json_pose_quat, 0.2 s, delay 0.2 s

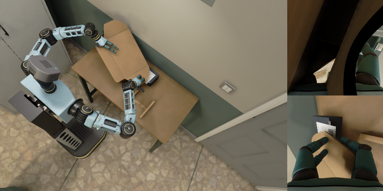R 557 -287 107, 70 0 -71, -71 0 -70, 27, tips 19 -24 131, 19 20 129, -19 20 129, -19 -28 131. L 556 28 213, 19 -59 -78, 22 -75 62, 112, tips 19 70 130, 19 -82 122, -19 -69 130, -19 69 129. Base. Camera -50 -628 1486, 35 17 -92, 62 -78 10
{"right": {"position": [0.557, -0.287, 0.107], "rotation": [0.268, -0.656, 0.653, -0.266], "gripper": 0.027, "thumb": [0.019, -0.024, 0.131], "index": [0.019, 0.020, 0.129], "middle": [-0.019, 0.020, 0.129], "ring": [-0.019, -0.028, 0.131]}, "left": {"position": [0.556, 0.028, 0.213], "rotation": [0.325, 0.934, 0.138, 0.053], "gripper": 0.112, "thumb": [0.019, 0.070, 0.130], "index": [0.019, -0.082, 0.122], "middle": [-0.019, -0.069, 0.130], "ring": [-0.019, 0.069, 0.129]}, "base": [0.000, 0.000, 0.000]}

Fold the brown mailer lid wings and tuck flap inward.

{"right": {"position": [0.561, -0.289, 0.104], "rotation": [0.257, -0.662, 0.653, -0.263], "gripper": 0.025, "thumb": [0.019, -0.021, 0.130], "index": [0.019, 0.020, 0.130], "middle": [-0.019, 0.018, 0.129], "ring": [-0.019, -0.016, 0.129]}, "left": {"position": [0.561, 0.025, 0.207], "rotation": [0.329, 0.934, 0.128, 0.050], "gripper": 0.111, "thumb": [0.019, 0.070, 0.129], "index": [0.019, -0.043, 0.136], "middle": [-0.019, -0.070, 0.129], "ring": [-0.019, 0.070, 0.129]}}
